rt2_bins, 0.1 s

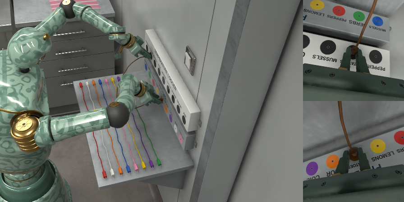R 667 14 96, 72 10 -68, -1 99 13, 22. L 669 207 217, 72 2 -70, -2 100 0, 13. Base. Camera 219 -1159 1269, 24 68 -69, 96 -29 5

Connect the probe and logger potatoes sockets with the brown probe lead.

0 128 128 128 128 128 128 189 128 128 128 128 128 128 189 128 128 128
